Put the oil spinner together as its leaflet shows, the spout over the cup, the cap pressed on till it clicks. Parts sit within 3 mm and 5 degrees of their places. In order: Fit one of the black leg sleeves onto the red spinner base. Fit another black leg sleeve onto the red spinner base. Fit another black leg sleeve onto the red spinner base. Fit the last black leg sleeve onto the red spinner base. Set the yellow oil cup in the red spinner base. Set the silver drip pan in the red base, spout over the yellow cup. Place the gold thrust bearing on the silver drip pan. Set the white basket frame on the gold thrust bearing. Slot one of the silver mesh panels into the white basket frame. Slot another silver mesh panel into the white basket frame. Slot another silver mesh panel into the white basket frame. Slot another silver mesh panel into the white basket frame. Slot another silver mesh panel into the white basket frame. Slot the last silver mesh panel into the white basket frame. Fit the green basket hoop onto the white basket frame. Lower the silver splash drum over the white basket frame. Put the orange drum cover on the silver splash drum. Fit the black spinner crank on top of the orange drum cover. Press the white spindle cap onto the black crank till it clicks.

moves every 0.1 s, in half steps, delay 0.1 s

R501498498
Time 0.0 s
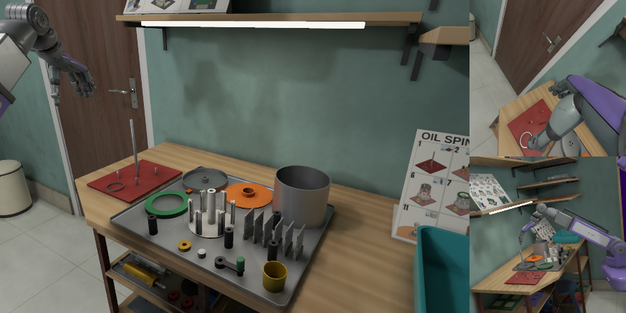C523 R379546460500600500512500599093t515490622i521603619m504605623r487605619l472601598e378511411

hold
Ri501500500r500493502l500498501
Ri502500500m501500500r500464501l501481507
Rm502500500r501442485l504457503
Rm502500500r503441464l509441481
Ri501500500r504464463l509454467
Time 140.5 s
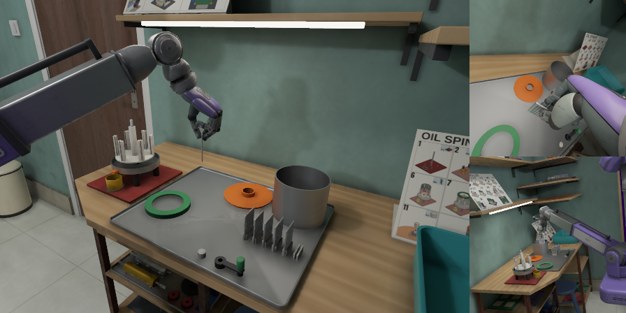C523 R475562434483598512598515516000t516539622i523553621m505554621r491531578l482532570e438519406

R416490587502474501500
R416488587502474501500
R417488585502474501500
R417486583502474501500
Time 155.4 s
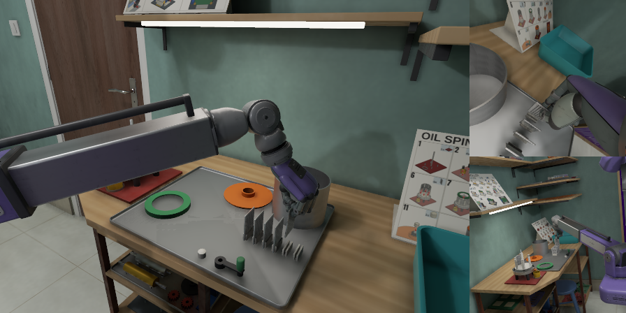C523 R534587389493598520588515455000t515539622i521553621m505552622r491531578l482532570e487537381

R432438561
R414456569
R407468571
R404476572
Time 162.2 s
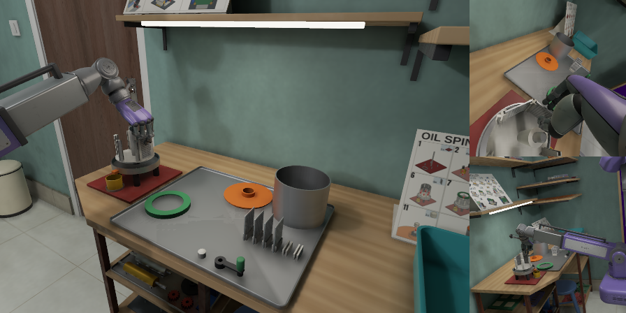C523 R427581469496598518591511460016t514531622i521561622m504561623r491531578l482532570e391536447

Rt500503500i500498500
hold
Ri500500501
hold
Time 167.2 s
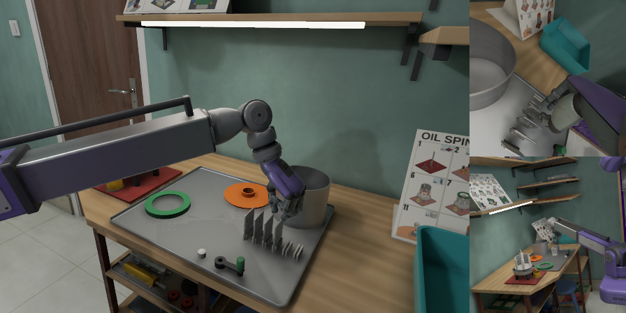C523 R529598391487599508585515450012t514533622i521560622m505560623r491531578l482532570e487547389

R501538498
R501534498500498500500
R499524497
R498512499
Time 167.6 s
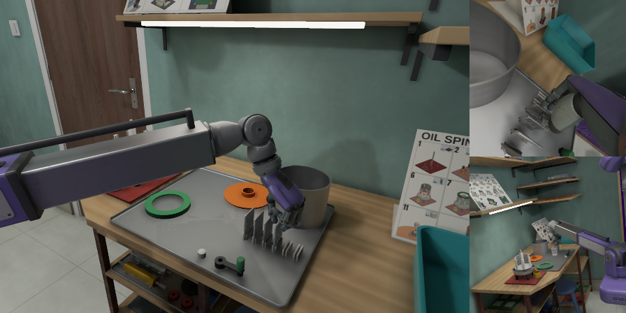C523 R529604391486599507586516451012t514533622i521560622m505560623r491531578l482532570e487553389

R498502499
hold
hold
R498498499t501507500i500494498m500493499
hold
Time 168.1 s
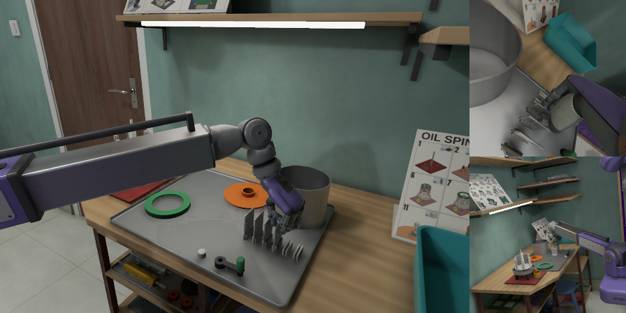C523 R529604391486599507586516451005t515537622i521556621m504557622r491531578l482532570e487554388

Rt500505500
hold
Rt500503499i499493498m499498499
Rt500505499m499497499
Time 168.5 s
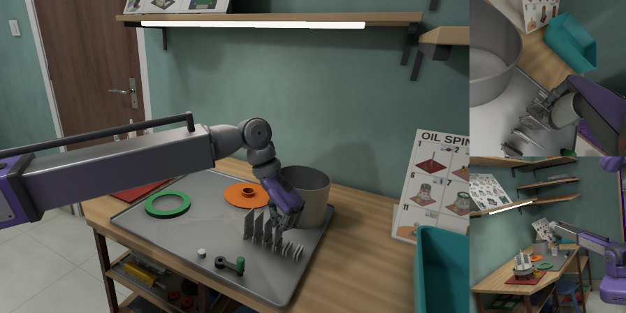C523 R529604391486599507586516451000t515538622i521553620m504554622r491531578l482532570e487554389

Rt500506498i499493498m499496499
Rt501508497i500493497m500496499
Rt501510496i500493497m501497499
Rt502512496i500495498m502498499
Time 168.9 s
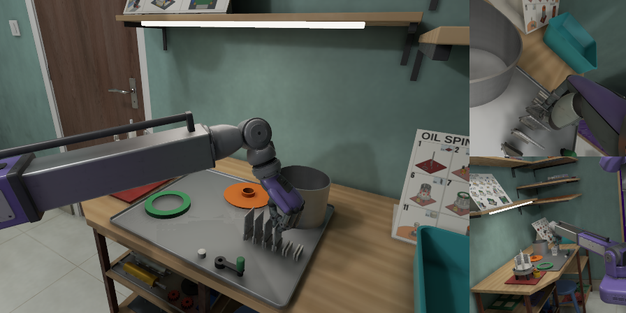C523 R529604391486599507586516451000t514538622i521552620m504553622r491531578l482532570e487554389

Rt502514495i500493498
Rt502515495m502499499
hold
R498494499
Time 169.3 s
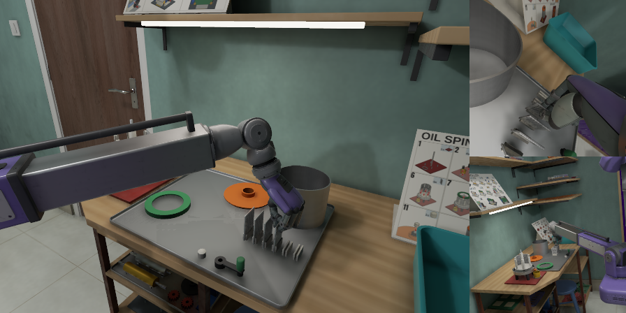C523 R529604391486599507586516451000t515539623i522552620m506554622r491531578l482532570e487554389

R498490499t499501499i498502501m498499500
R498482499t499502498i498505501m498499499
R498478499t499503497i497507501m498498499
R498480499t500504497i498507501m498497498
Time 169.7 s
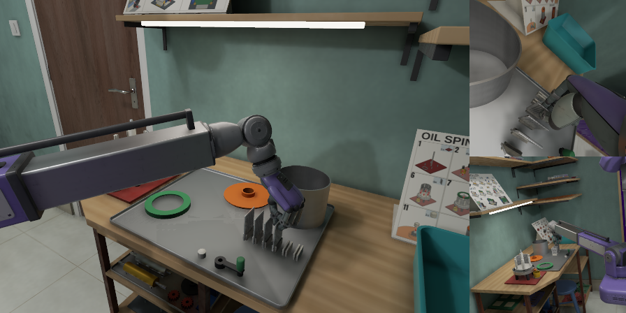C523 R529601391486599508586515451002t514539621i519558622m504554622r491531578l482532570e487551389

Rt500505498i501499500
Rt500506499i502495499m500496498
hold
hold
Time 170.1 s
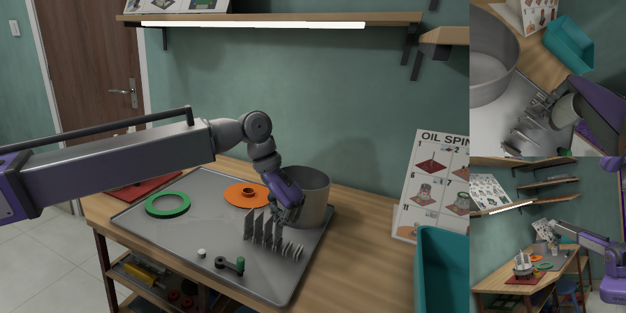C523 R529601391486599507586516451000t514540622i521555621m502554622r491531578l482532570e487550389

Rt500501500i500497499m502499500
Ri500496498
Rt501502500i500495498m502498500
Rt501504499i500494498m502496499
Rt502506499i500494498
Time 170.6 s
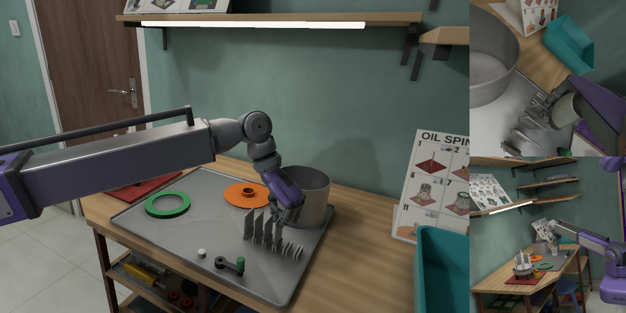C523 R529601391486599507586516451000t514538623i521553620m504554622r491531578l482532570e487551389

Rt502508498i500493498m501496498
hold
hold
hold
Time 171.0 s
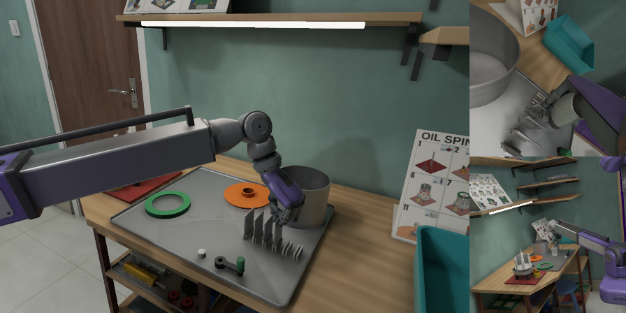C523 R529601391486599507586516451000t515538623i522551620m506552622r491531578l482532570e487551389

R500488500t500503498i499503501m498501500
R500476500t501505497i498506501m498502500
R498452499t501507496i498507502m498503500
R497430501502496501500t501508495i497507501m497501499
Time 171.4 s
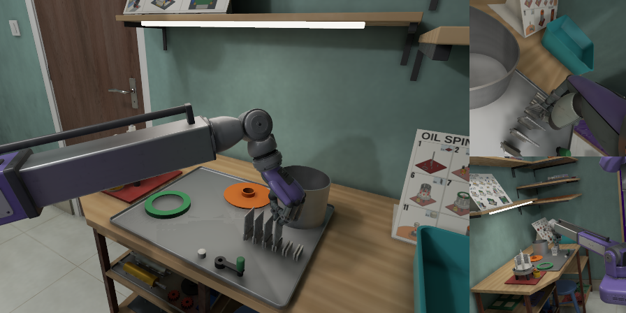C523 R529597391486599508586516451001t515540621i520557622m504555622r491531578l482532570e487547389

R495406509500492500500t501507497i499505501m498499499
R490396518500486500500t500504500i501500500m500496499
R482400532500476500500
R475416542499468502500
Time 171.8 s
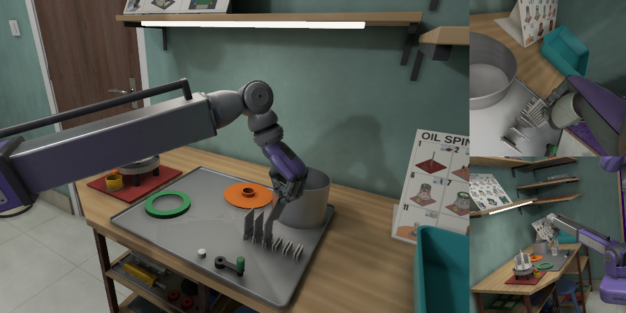C523 R528580393486599507589516457000t516544620i520562622m502555622r491531578l482532570e485531390

R466438554499462502500
R456456559499458502500
R447470566500458500500
R437478569500458500500
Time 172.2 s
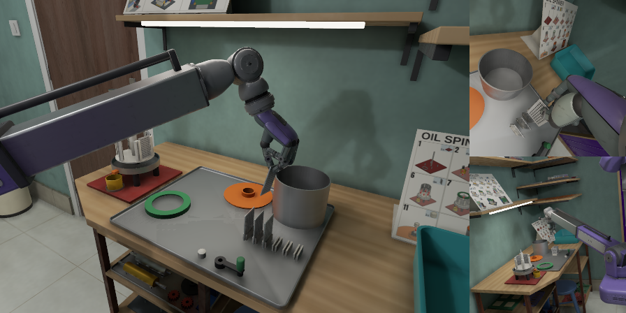C523 R521569404484599502597516482000t516543621i520561622m503555622r491531578l482532570e478522396

R429480575500460500500
R425480575500460500500
R419482579501458503500
R414484580499458502500
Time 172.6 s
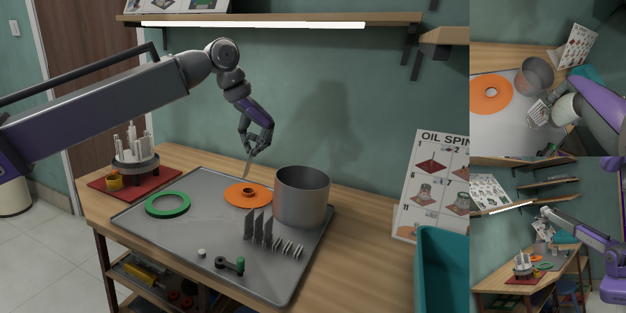C523 R507565419484599496598516509000t516543621i520561622m503555622r491531578l482532570e466520404

R412484579499460502500
R410482580500460500500
R411484579502458501500
R411484579501458503500
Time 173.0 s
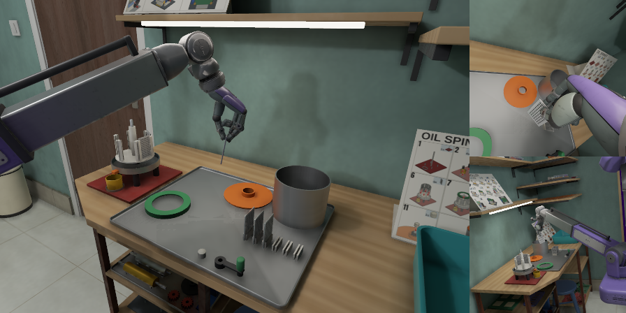C523 R488562437486599491590516540000t516543621i520561622m503555622r491531578l482532570e452517414

R412486575499460502500
R410484574500460500500
R411486572500458500500
R411486572501458503500
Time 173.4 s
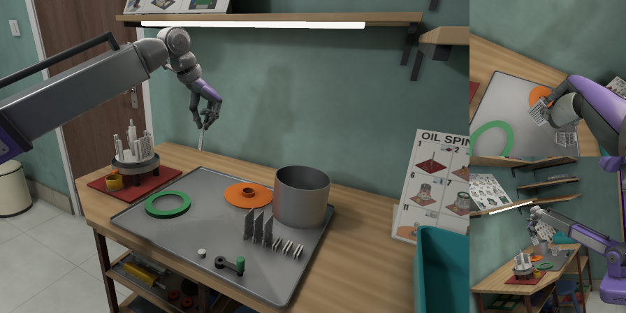C523 R473560450489599487578517560000t516543621i520561622m503555622r491531578l482532570e439515423

R411488570501458503500
R410486568499460502500
R410486563500460500500
R407486565500458500500
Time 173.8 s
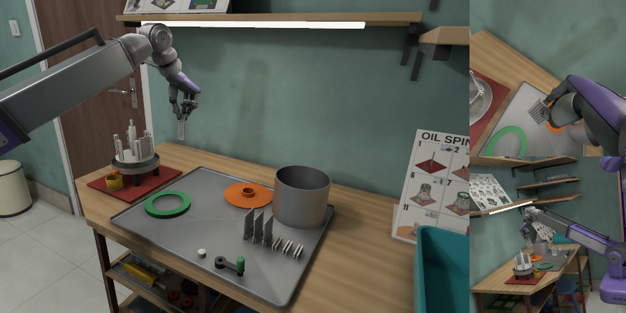C523 R455558464493598484558518580000t516543621i520561622m503555622r491531578l482532570e428513432

R408488561502458501500
R408490561499460502500
R409492559499460502500
R409496559499460502500
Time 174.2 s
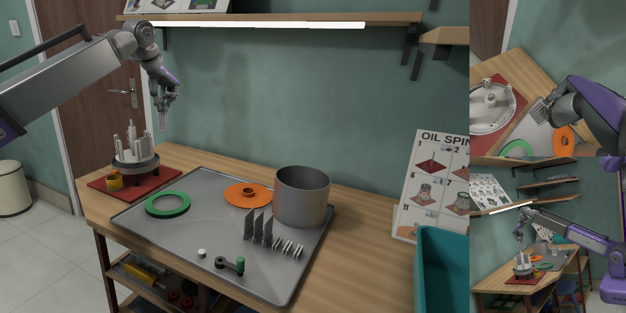C523 R437556476498598482533518593000t516543621i520561622m503555622r491531578l482532570e417511442

R414500552502462501500
R422506547502466501500
R436514537502472501500
R452522528499478502500
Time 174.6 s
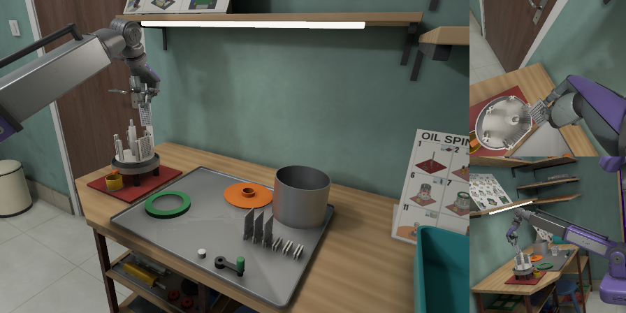C523 R419557488503598482507518598000t516543621i520561622m503555622r491531578l482532570e407513450

R471522515499488502500
R485516507500494500500
R496508501502498501500
hold
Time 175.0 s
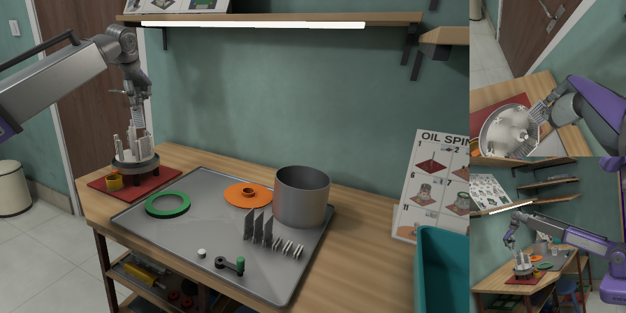C523 R415561491504598482500518598000t516543621i520561622m503555622r491531578l482532570e405516452

R501498496
hold
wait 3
R502498494
hold
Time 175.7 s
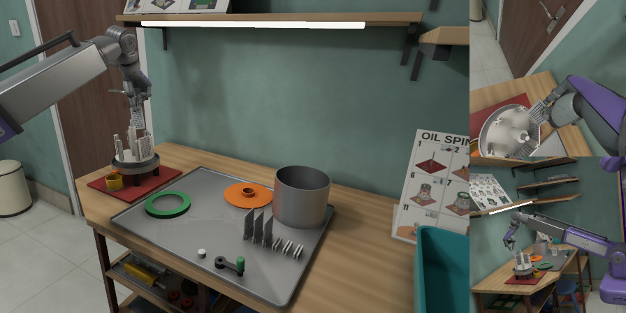C523 R415561491504598482500518598000t516543621i520561622m503555622r491531578l482532570e405516452

hold
hold
R499488497500502500500
R495478496502504501500
R484466497504512501500
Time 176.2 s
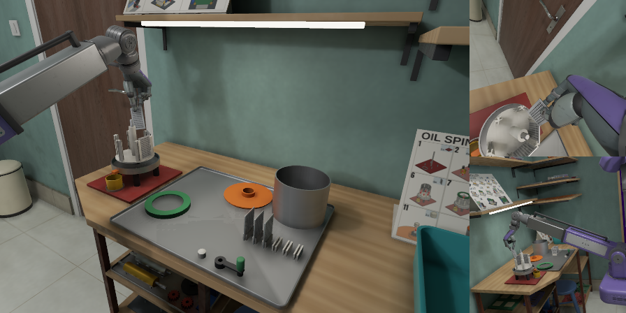C523 R415560490503598482501518598000t516543621i520561622m503555622r491531578l482532570e405515452

R475462493506522502500
R464470489509530505500
R456482480513536507500
R456492469517538506500
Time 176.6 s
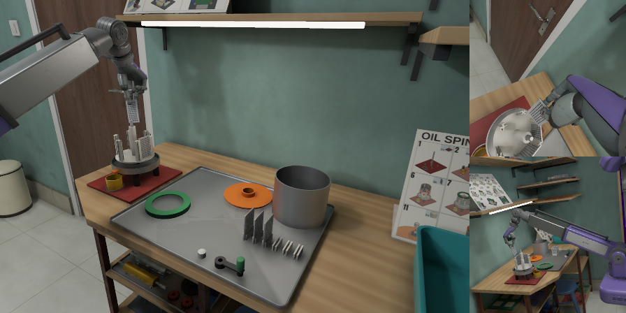C523 R408554489498599488519512597000t516543621i520561622m503555622r491531578l482532570e397512447

R464494458518538504500
R477498445518536504500
R488500438518536504500
R497502437516536502500
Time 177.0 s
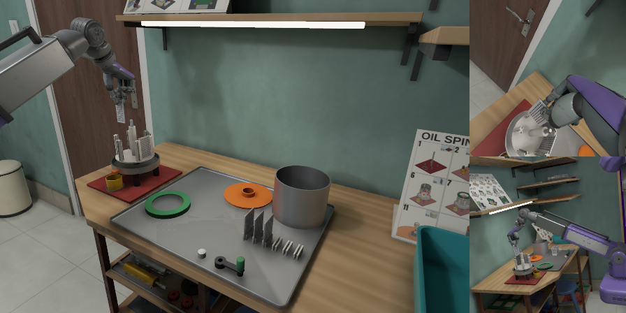C523 R403554480493600502543502590000t516543621i520561622m503555622r491531578l482532570e387515433

R502506439515536501500
R505518451511532500500
R505530462506524500500
R504530478503514499500
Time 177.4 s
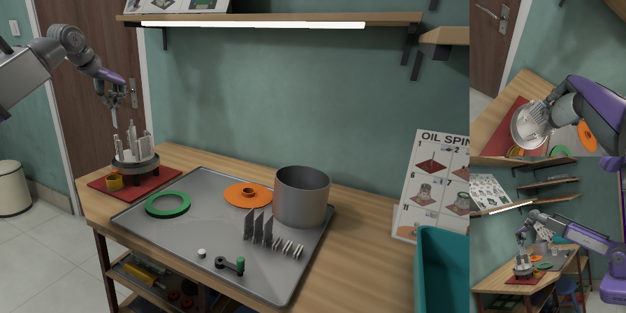C523 R403556471494599511561495579000t516543621i520561622m503555622r491531578l482532570e381521421

R502522488
R501510496500502500500
hold
R501498498
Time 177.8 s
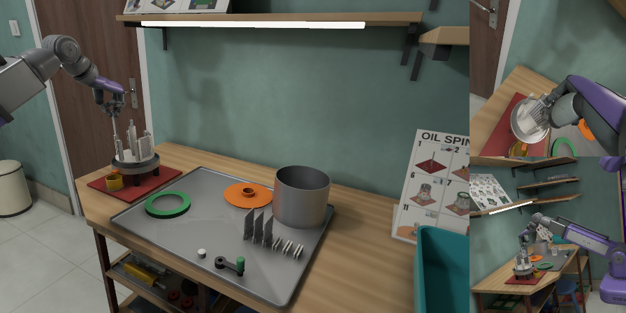C523 R404560469495599512564494577000t516543621i520561622m503555622r491531578l482532570e380524420

hold
hold
R501500498
R501504496503500499500
R501506496
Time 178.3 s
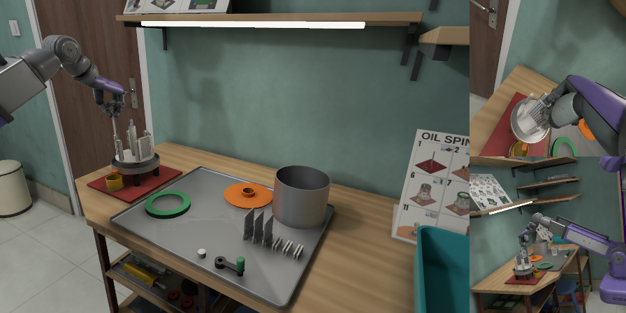C523 R404561469495599513564493577000t516543621i520561622m503555622r491531578l482532570e380524420

R501508496503500499500
R501508498
R501508498
R501506498
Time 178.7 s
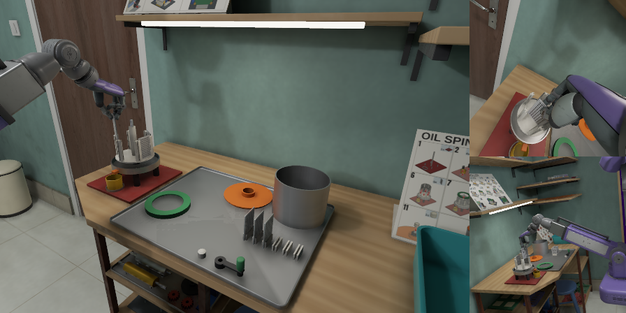C523 R404563469496599513564493576000t516543621i520561622m503555622r491531578l482532570e380526419

R501504498
hold
R501502498t498495501m502498499
Rt497492502m502497499
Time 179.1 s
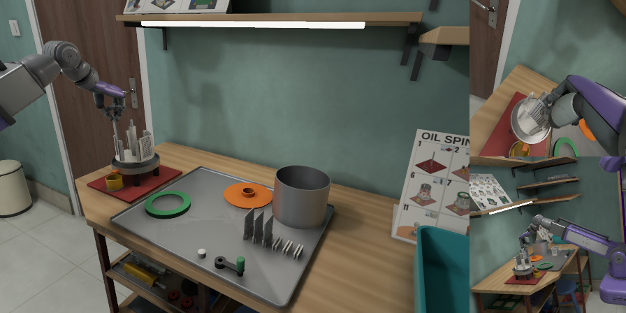C523 R404563469496599513564493577002t515541622i520560622m504554622r491531578l482532570e380527419

Rt497491502m502496499
Rt498493502m502497499
Rt500501500m501500500
Rt501505499m499502501
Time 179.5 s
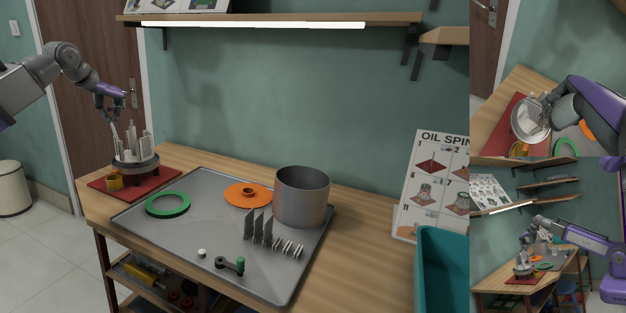C523 R404563469496599513564493576006t513535623i520560622m506551621r491531578l482532570e380527419

Rt501506499
Rt500495499i501502501m499510502
hold
hold
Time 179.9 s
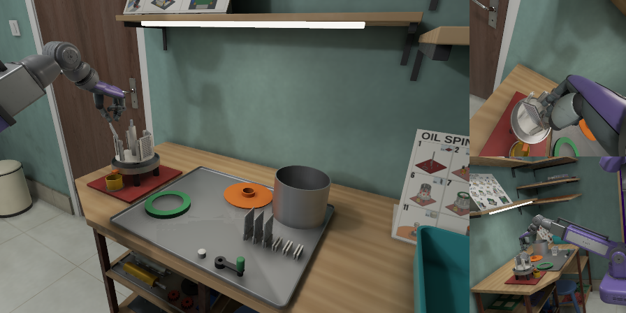C523 R404563469496599513564493576012t514534622i521561623m504560623r491531578l482532570e380527419

hold
hold
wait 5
R499492497499502497500
R498486499496506494500
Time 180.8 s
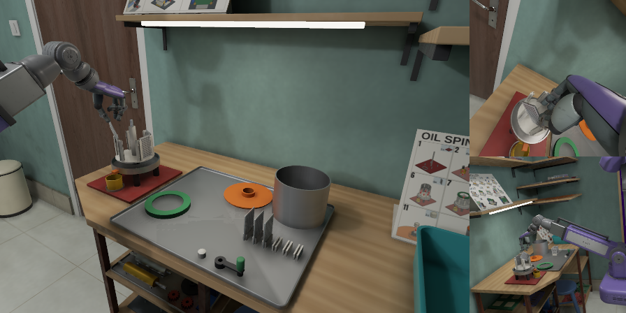C523 R404563469496599513564493576015t513531622i521562623m504562623r491531578l482532570e380527419

R497482501491508488500
R494482504486512485500
R488488511481514481500
R483496517478518477500
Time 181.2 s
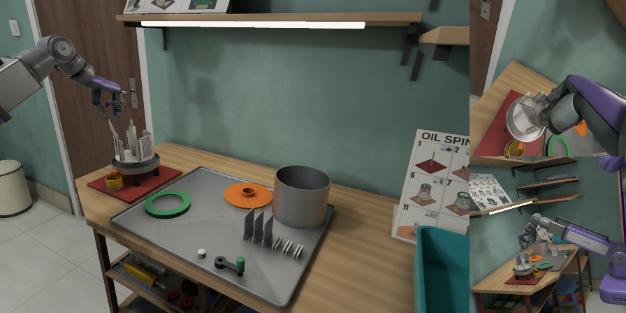C523 R402560470508600502570493571015t513531622i521562623m504562623r491531578l482532570e374524425

R479504522477518475500
R479506524478520473500
R479506524478520473500
R479506524478520473500
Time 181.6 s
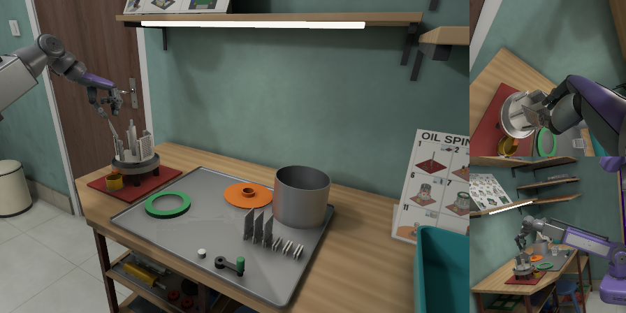C523 R399561475525596485578489562015t514531622i521562623m504562623r491531578l482532570e362525438

R479506524477518475500
R480508520479518476500
R486512516483514481500
R490516511489510488500
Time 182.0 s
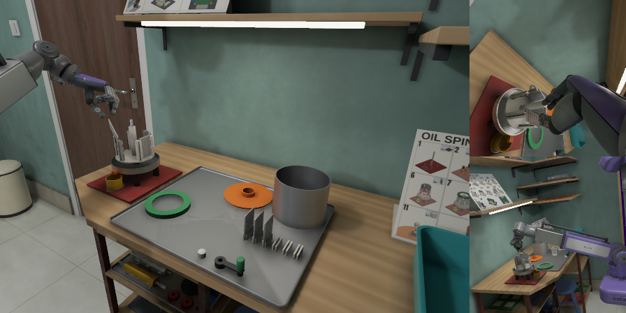C523 R396563478536588470582485555015t514531622i521562623m504562623r491531578l482532570e353530451

R497516503494504494500
R498512499
R501508496
hold
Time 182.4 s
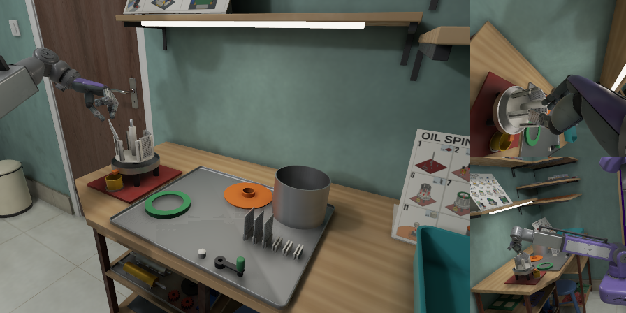C523 R395566479538587468583484554015t514531622i521562623m504562623r491531578l482532570e351533454

hold
hold
R504502495
R509508493502502501500
R512514489
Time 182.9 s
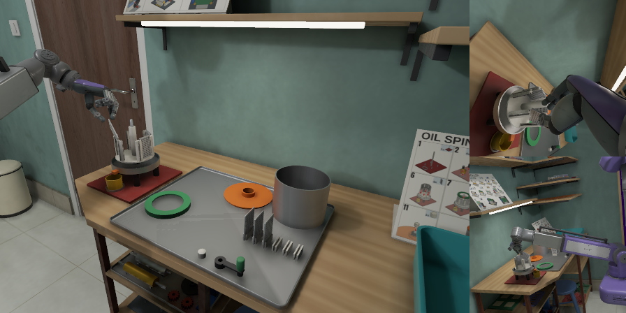C523 R396567478537587468583484554015t514531622i521562623m504562623r491531578l482532570e352534453

R513516488
R512514485
R512510485
R510508489
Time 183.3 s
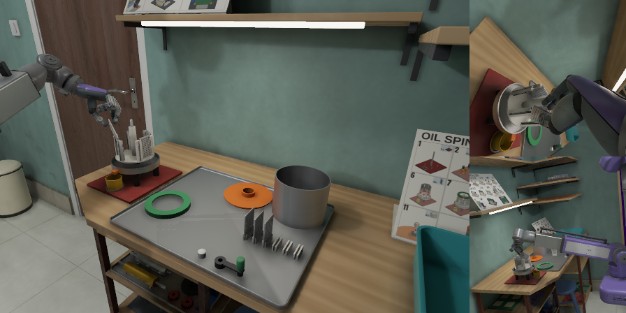C523 R398570476537587468583484553015t514531622i521562623m504562623r491531578l482532570e354536451

R507506492
R505502493
hold
hold
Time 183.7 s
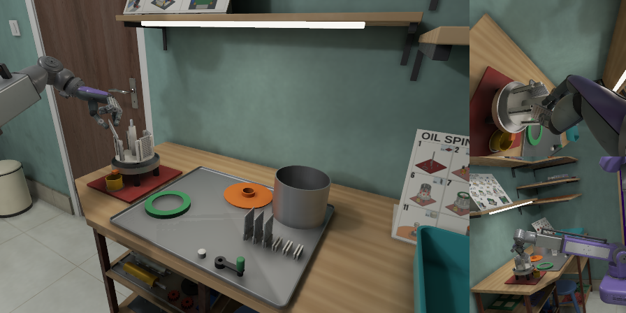C523 R399571475537587468583484553015t514531622i521562623m504562623r491531578l482532570e354537450

hold
Rt501509500i500492498m500492498
hold
Rm500494499
hold
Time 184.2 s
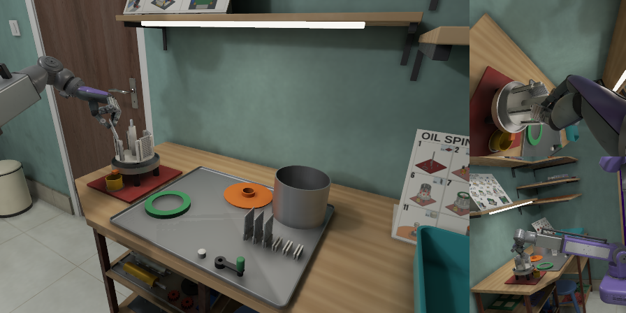C523 R399571475537587468583484553001t514539622i521555621m504555622r491531578l482532570e354537450

Rt500503499i499498499m500498500
Rt500504499i499496499m500497500
Rt501505498i499493498m499496499
Rt501507498m499495499
Rt501508497i500492497m500496497
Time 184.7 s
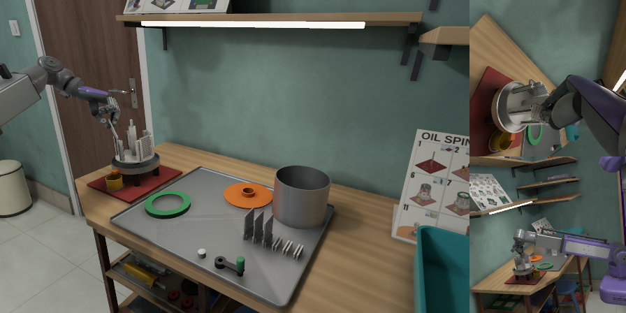C523 R399571475537587468583484553000t514538623i520552620m503552622r491531578l482532570e354537450

Rt502510496i500496498
hold
hold
hold
